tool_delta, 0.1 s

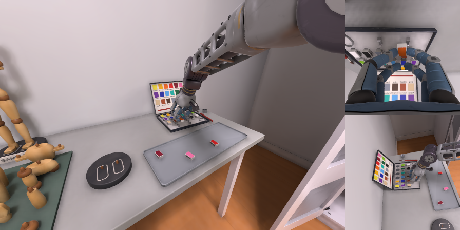R 36 243 546, -20 91 37, -87 1 -50, 15, tips 18 -16 147, 18 15 147, -18 11 144, -18 -11 145. Base. Head 18 24. Camera 303, 0 40 92, 100 0 0

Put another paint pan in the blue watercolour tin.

R451486525501499501485t500504499i500493498m500499500r500501500 B500500500
